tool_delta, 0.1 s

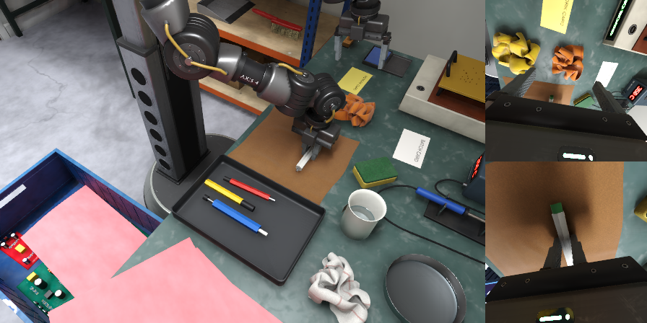R 184 722 589, 0 100 0, 82 0 -57, 19. L 319 566 793, 14 98 -10, 81 -17 -55, 110. Base. Camera 741, 0 79 61, 100 0 0

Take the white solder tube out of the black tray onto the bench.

R500500501500500500495 L500500500 B500500500
